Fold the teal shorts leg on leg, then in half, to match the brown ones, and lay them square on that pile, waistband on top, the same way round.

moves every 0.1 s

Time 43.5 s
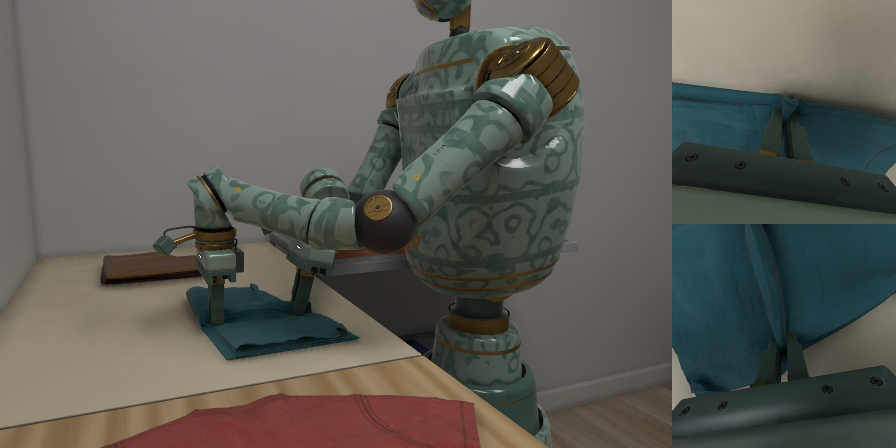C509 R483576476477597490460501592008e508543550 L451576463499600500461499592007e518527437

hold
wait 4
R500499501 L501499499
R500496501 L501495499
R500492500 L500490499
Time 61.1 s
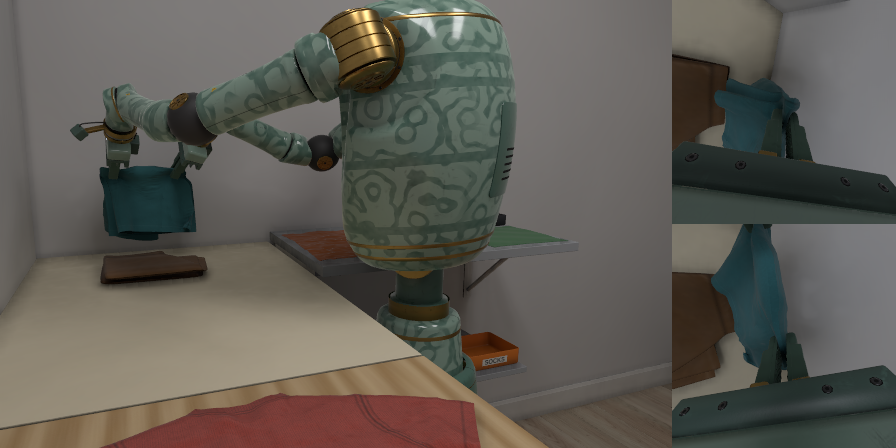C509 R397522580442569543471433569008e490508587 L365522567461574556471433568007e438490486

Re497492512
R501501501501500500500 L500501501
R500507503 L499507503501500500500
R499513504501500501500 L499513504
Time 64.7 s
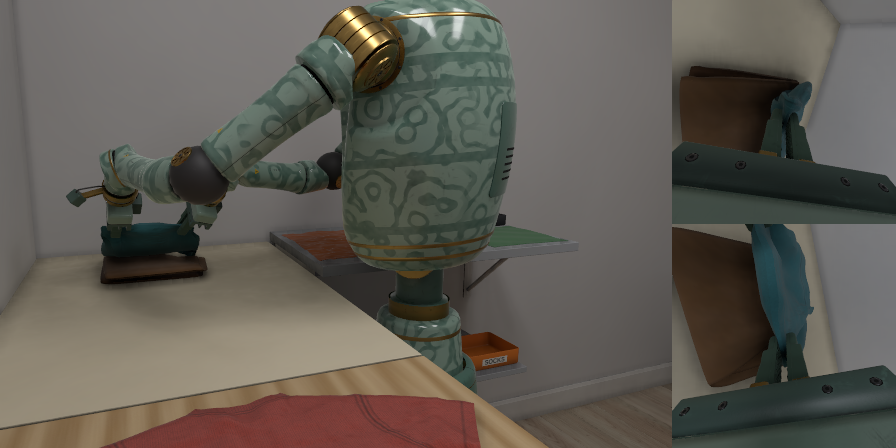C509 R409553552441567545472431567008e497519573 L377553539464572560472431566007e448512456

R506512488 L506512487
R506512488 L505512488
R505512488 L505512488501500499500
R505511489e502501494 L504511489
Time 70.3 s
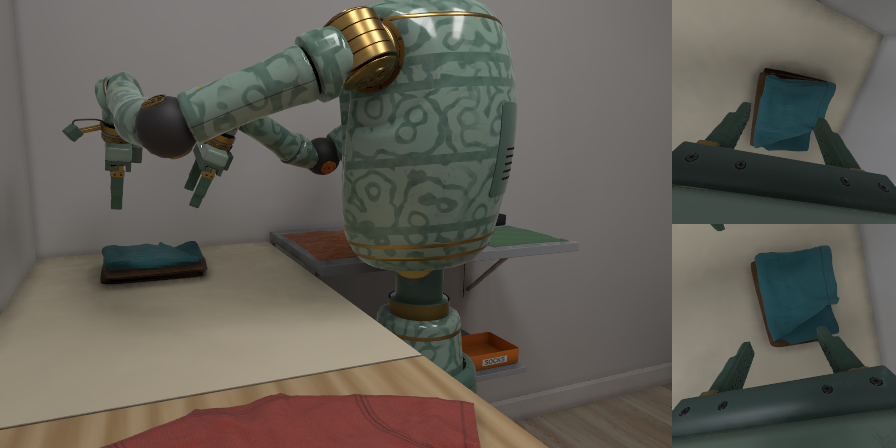C509 R420531537454588512463469588080e490510580 L386531523480595525464469588080e438494451

R500500502498503500500
R501500504497504500500
R501499505496505500500
R501500506496506501500
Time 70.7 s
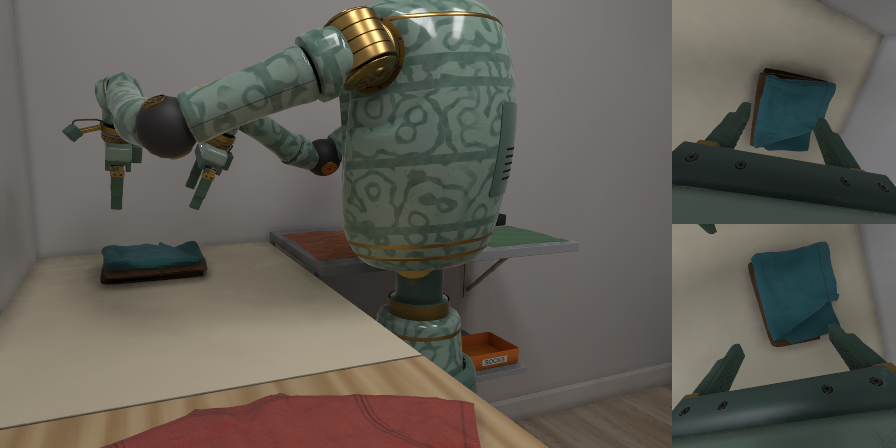C509 R420531538455589510468473591110e491511580 L386531523480595525464469588080e438494451

R501500506495506501500e502503505
R501500507494507500500
R501499508493509500500
R502500509492510500500
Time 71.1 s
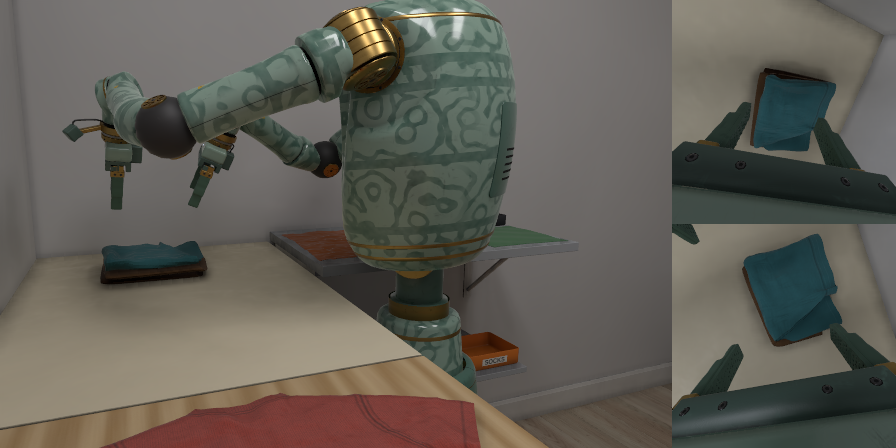C509 R420531541456589508478481596110e492513582 L386531523480595525464469588080e438494451

R502500509492511501500
R502501510491511500500
R502501512490512500500
R502501513489514500500
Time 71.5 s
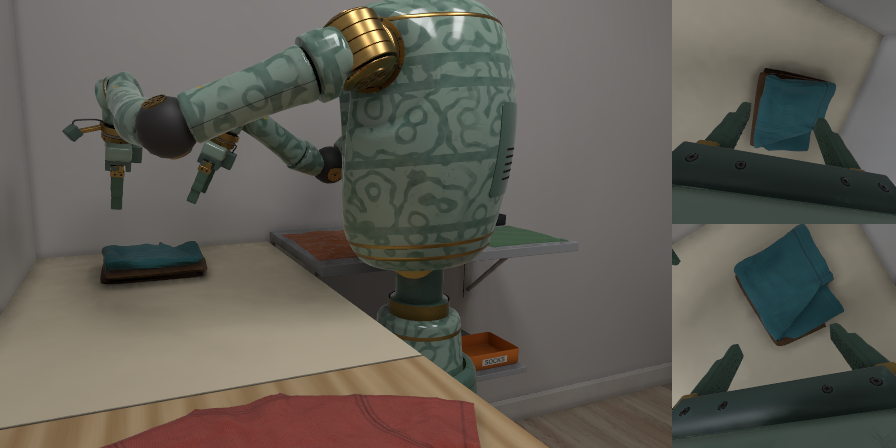C509 R421532545456590503494494600110e495516583 L386531523480595525464469588080e438494451

R501501513489515500500
R501502513489515499500
R502503514489515499500
R502502514488516499500
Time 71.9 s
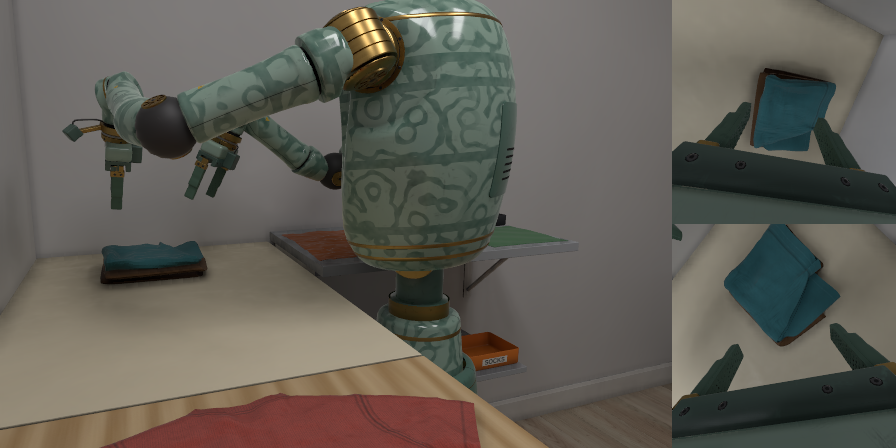C509 R421533551458591497516510598110e499520583 L386531523480595525464469588080e438494451

R502502514488516498500
R502503514488515498500e506506501
R502504514489515498500
R502505514489516497500
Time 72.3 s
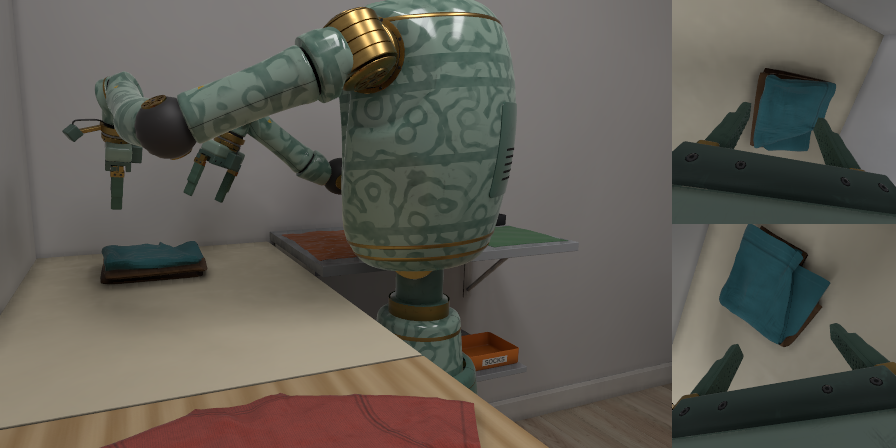C509 R422534557459591491538526589110e502523582 L386531523480595525464469588080e437494451

R501505514488516497500
R501506514488516497500
R502507514489516497500
R502507514489516497500
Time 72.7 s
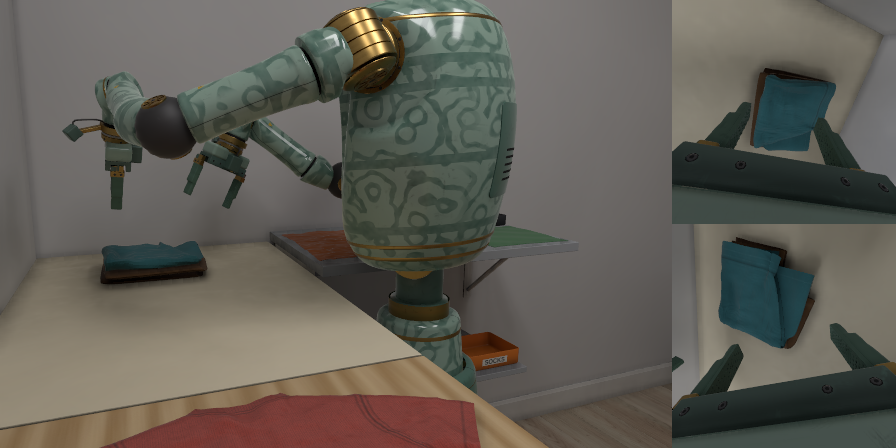C509 R422537563460591485558538572110e505525580 L386531523480595525464469588080e437494451

R502507514489516496500
R502507514489516496500
R502508514489516496500
R502510514489515495500
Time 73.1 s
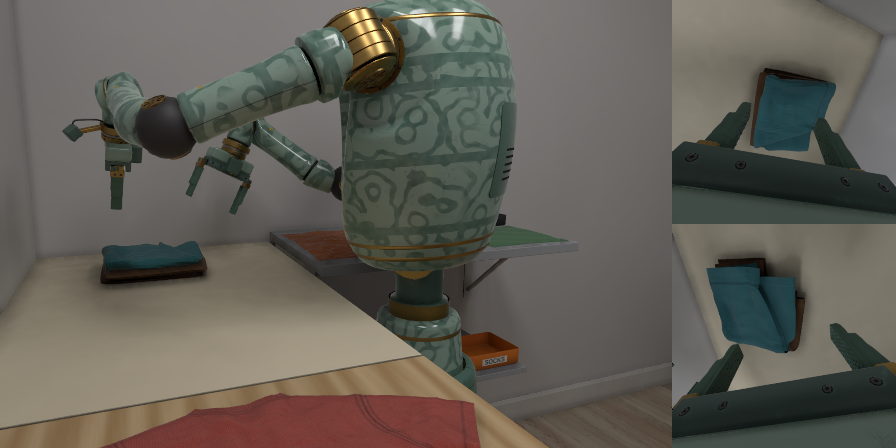C509 R423540569461590479575544549110e507527577 L386531523480595525464469588080e437494451

R502510514489515495500e502501499
R502511514489515495500
R502511515489516495500
R501512514490516495500
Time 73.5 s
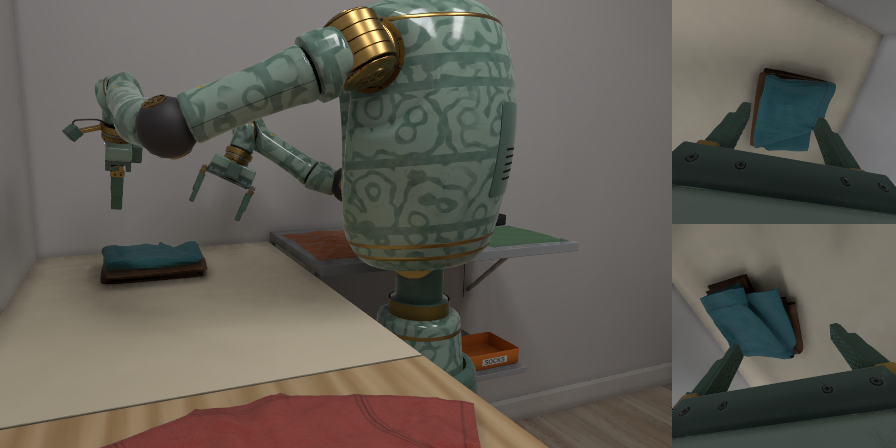C509 R423545575463589472587544524110e507527576 L386531523480595525464469588080e438494451

R501511514490515494500
R502512513490514494500
R502511512491513495500
R502511511492512495500
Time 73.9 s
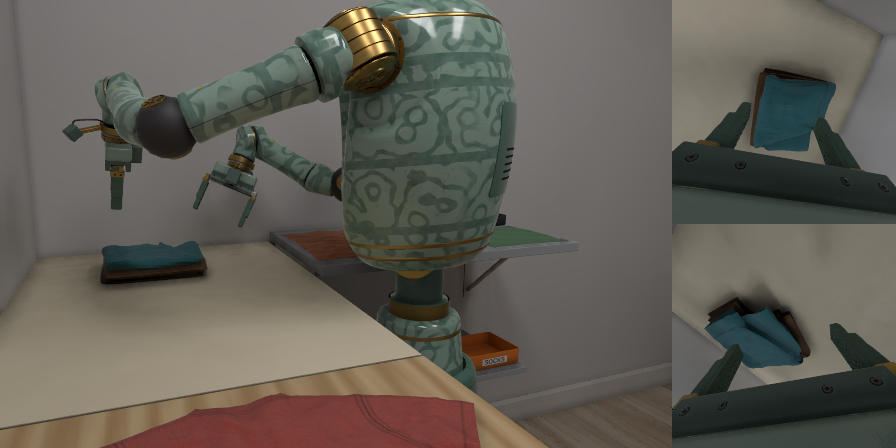C509 R424550581464587467593538499110e507527575 L386531523480595525464469588080e438494451

R501510510493511495500
R500510509494510496500
R501509508494509496500
R502508508495508496500
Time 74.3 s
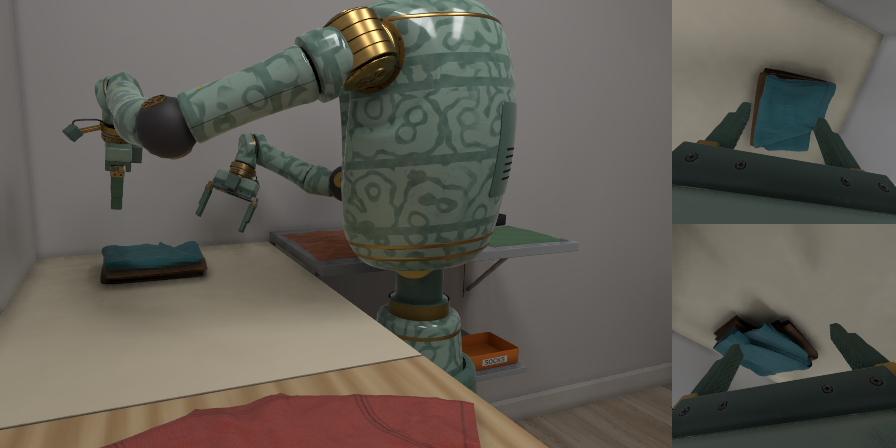C509 R424555584465586464594531482110e506526574 L386531523480595525464469588080e438494451

R501507507495507497500
R501507506496506497500
R501506505497505498500
R501504504498504498500
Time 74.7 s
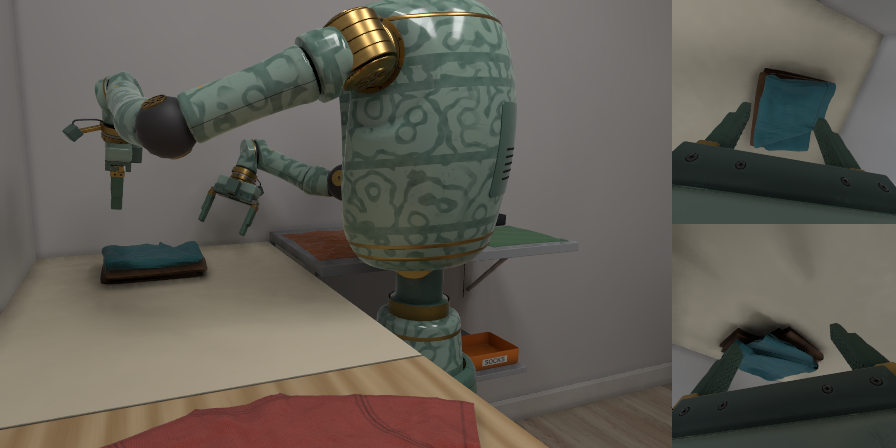C509 R424558587465586462593525472110e505526574 L386531523480595525464469588080e438494451

R500503502498503498500
R500501501
hold
hold
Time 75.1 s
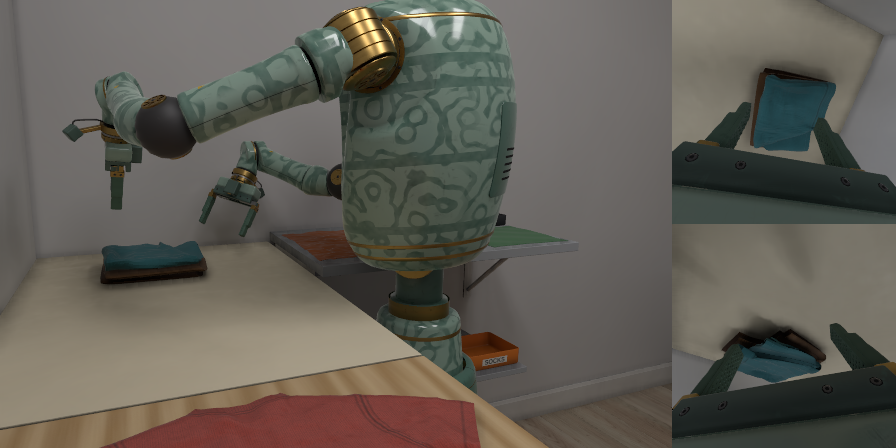C509 R424559588466586461592523469110e505525575 L386531523480595525464469588080e438494451

R502495499 L503498497500500500503
R504490498 L506497494500500500509
R506483497e505504505 L510496490
R508477496 L513494486500500500506
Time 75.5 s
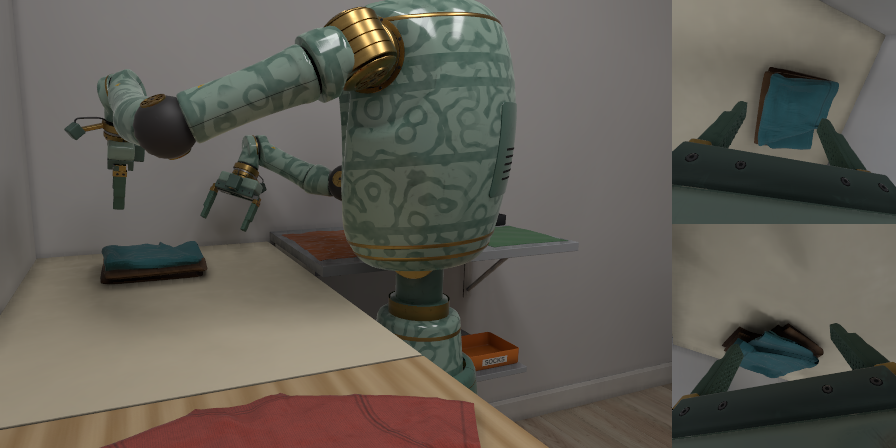C509 R426554587466586461592523469110e506526575 L389530520480595525464469588095e438494448

R509474496 L515493485
R509473495499500500500 L515493484500500499506
R509473495 L515494484
R509473495 L515494484500500500506
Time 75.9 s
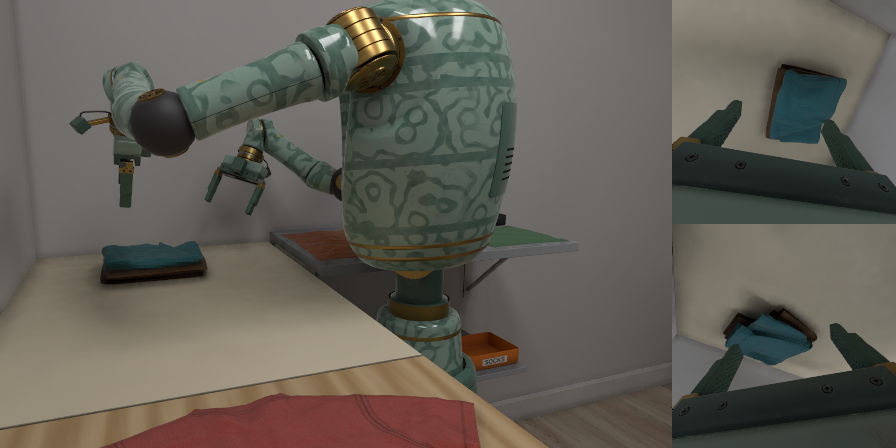C509 R430542585465585461592523469110e507527579 L395527513480595525464469588107e440493440

R509474495 L515493484
R509476495 L514493485500500500503
R507481496 L511495488
R505486497 L508497492
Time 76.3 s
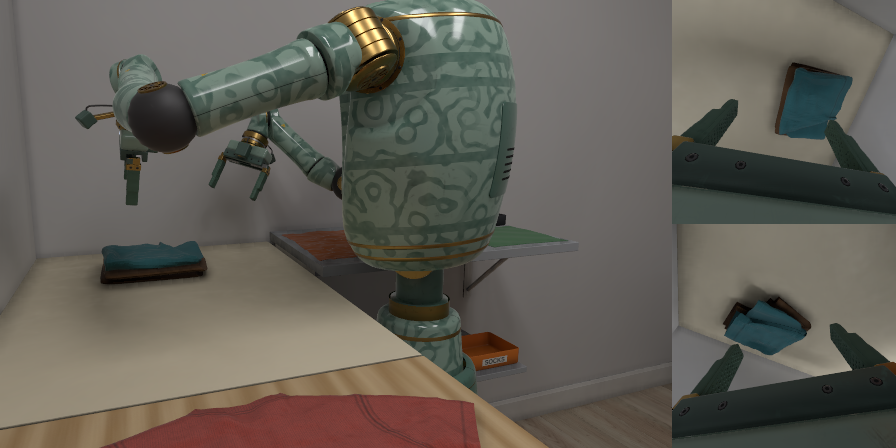C509 R433534583466585461592523469110e508527584 L400525507480595525464469588110e443491432

hold
L501499499
hold
R500499500
hold
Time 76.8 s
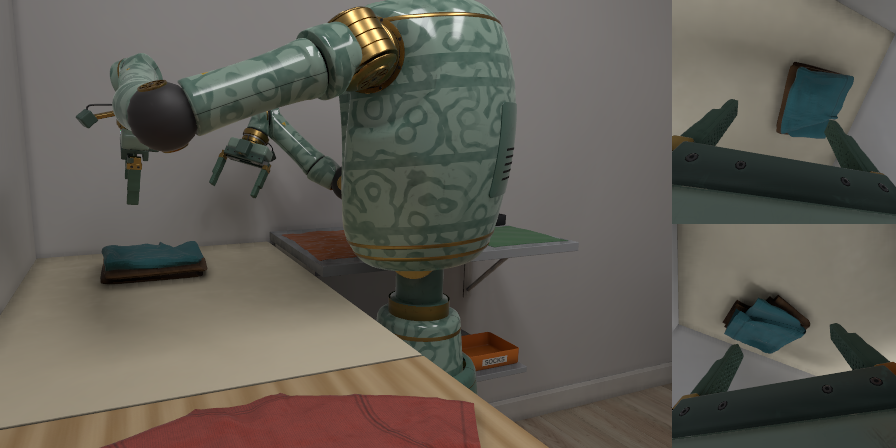C509 R433532583466585461592523469110e507527585 L400525507480595525464469588110e443491431

hold
hold
hold
R501500500
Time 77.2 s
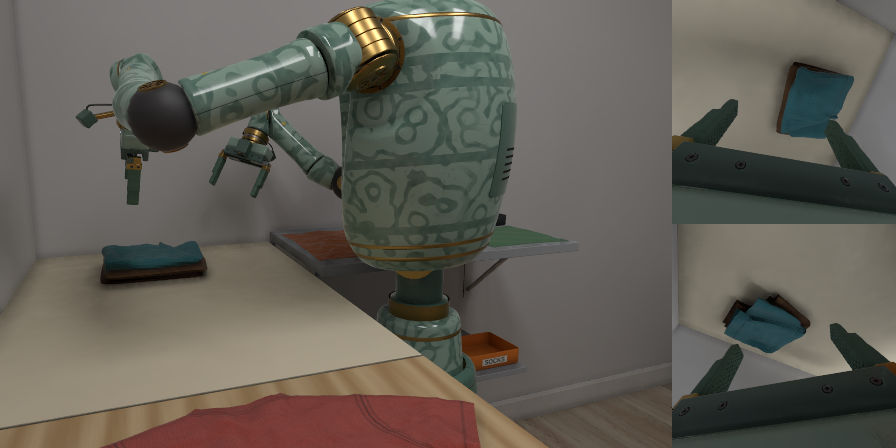C509 R433532583466585461592523469110e507527585 L400525507480595525464469588110e443491431

hold
hold
hold
hold
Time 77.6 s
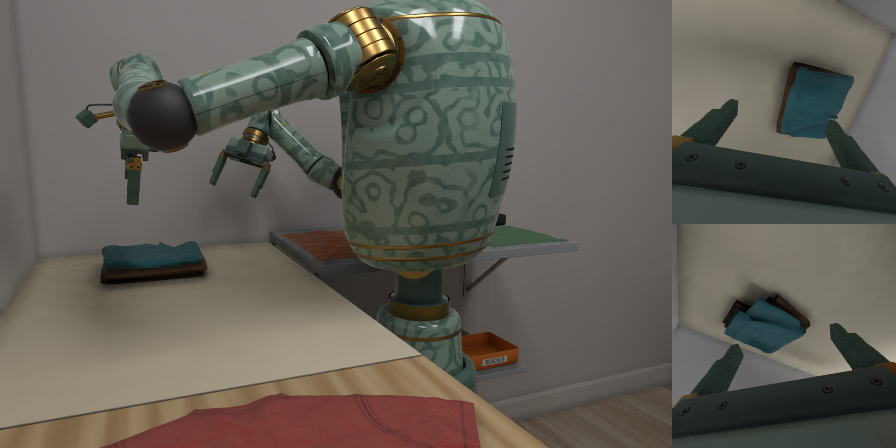C509 R433532583466585461592523469110e508527585 L400525507480595525464469588110e443491431

done
